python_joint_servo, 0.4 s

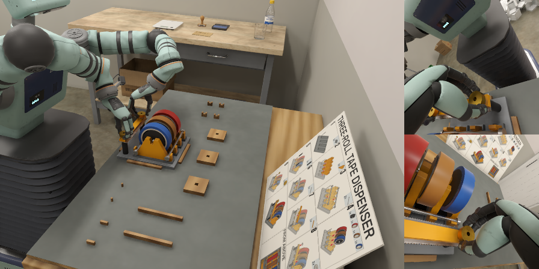R joints 136 44 -103 127 116 -104 173, 447 -65 99, 0 0 -100, 85 -53 0, 20, tips 10 22 104, 21 54 106, 5 55 105. L joints 99 50 -69 96 164 -108 -49, 446 67 99, 0 1 -100, 88 48 1, 21, tips 15 -21 105, 20 -55 106, 6 -55 105. Torso joints 133. Base. Camera 853 -788 621, -18 82 -54, 97 25 5
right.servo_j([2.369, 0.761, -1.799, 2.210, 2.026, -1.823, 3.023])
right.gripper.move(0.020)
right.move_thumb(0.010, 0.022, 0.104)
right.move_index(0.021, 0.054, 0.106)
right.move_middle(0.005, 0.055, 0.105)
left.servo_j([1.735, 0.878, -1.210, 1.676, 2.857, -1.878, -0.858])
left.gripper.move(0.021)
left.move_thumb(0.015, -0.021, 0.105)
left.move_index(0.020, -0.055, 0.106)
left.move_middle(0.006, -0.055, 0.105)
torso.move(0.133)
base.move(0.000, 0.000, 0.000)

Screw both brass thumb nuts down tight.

right.servo_j([2.286, 0.851, -1.726, 2.292, 1.856, -1.787, 2.805])
right.gripper.move(0.026)
right.move_thumb(0.010, 0.020, 0.104)
right.move_index(0.021, 0.058, 0.106)
right.move_middle(0.005, 0.059, 0.106)
left.servo_j([1.699, 0.946, -1.183, 1.756, 2.738, -1.685, -0.737])
left.gripper.move(0.027)
left.move_thumb(0.015, -0.019, 0.104)
left.move_index(0.021, -0.059, 0.106)
left.move_middle(0.006, -0.059, 0.105)
